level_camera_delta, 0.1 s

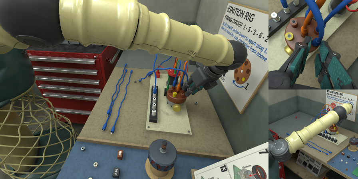R 242 380 491, -16 88 44, 93 -1 37, 19. Base. Camera 520, -1 61 79, 100 1 0

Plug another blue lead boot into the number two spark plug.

R504491490499500500500 B500500500
